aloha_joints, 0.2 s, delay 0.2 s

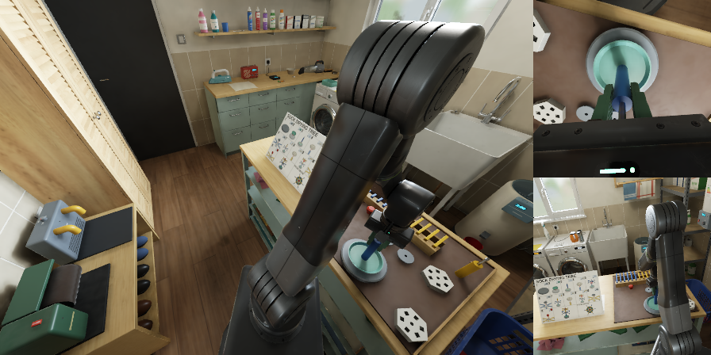R joints 46 26 110 0 44 170, 260 -306 135, 0 0 -100, 59 81 0, 23. Torso joints 525. Base. Camera -88 10 712, 73 10 -68, 13 -99 0
[0.810, 0.458, 1.919, -0.002, 0.765, 2.968, 0.21, 0.525, 0.000, 0.000, 0.000]

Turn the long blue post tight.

[0.809, 0.460, 1.918, -0.001, 0.765, 2.972, 0.35, 0.525, 0.000, 0.000, 0.000]
